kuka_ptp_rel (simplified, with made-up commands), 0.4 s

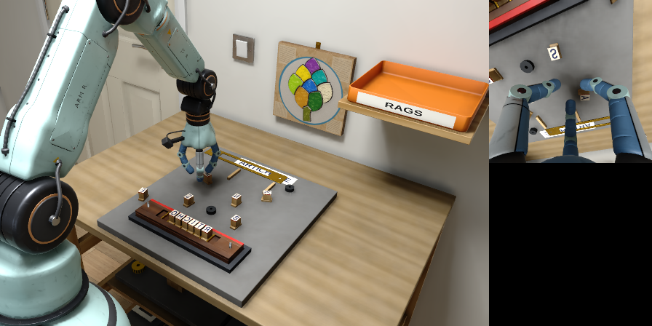R joints 15 26 106 3 40 -37, 448 -129 92, 0 -1 -100, 94 34 0, 36, tips 0 -26 146, 22 13 146, -22 13 146. Torso joints 272. Base. Camera -491 -450 739, 83 18 -53, 23 -97 4

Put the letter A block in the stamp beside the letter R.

PTP_REL {A1 -0.84, A2 7.78, A3 -11.45, A4 -0.09, A5 3.71, A6 -2.64}
GRIP(36.0)
